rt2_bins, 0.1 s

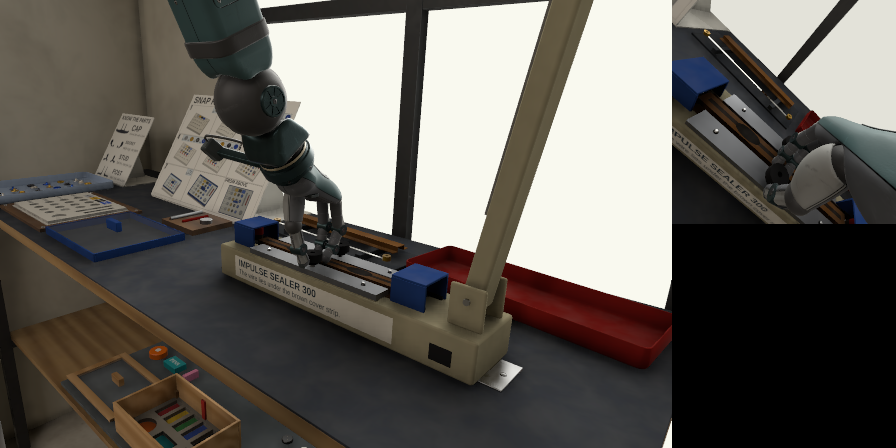R 78 -527 82, 0 0 -100, 0 -100 0, 19, tips 16 31 124, 24 66 125, 6 63 125. Base. Camera -354 -82 310, 63 -72 -28, -74 -67 3

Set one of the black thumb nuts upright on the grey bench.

0 128 128 128 128 128 128 244 128 128 128 128 128 128 128 128 128 128 128 128
